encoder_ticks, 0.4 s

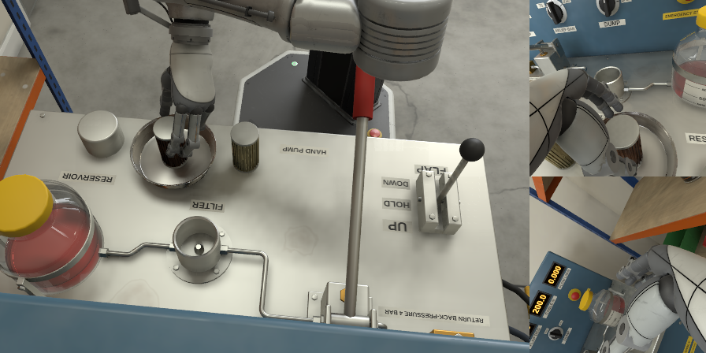R joints 38 56 -13 110 -99 43 -86, 621 -129 1078, 13 99 -6, 96 -14 -25, 104, tips 9 -10 133, 25 112 135, 7 113 135, -11 113 131. L joints 96 60 -86 113 -116 100 -29, 605 215 919, 38 -11 -92, -31 -95 -1, 68, tips 12 -8 134, 25 -92 136, 7 -93 136, -11 -45 68. Torso joints 577. Camera 805 689 1612, -33 -38 -86, -77 64 1
2481,2690,1898,3302,921,2535,1066,104,9,-10,133,25,112,135,7,113,135,-11,113,131,3146,2730,1073,3339,732,3181,1721,68,12,-8,134,25,-92,136,7,-93,136,-11,-45,68,577

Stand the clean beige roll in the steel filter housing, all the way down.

2480,2690,1898,3302,920,2535,1067,104,9,-10,133,25,112,135,7,113,135,-11,113,131,3165,2746,1084,3348,753,3193,1708,69,11,-8,134,25,-93,136,7,-94,136,-11,-43,70,577
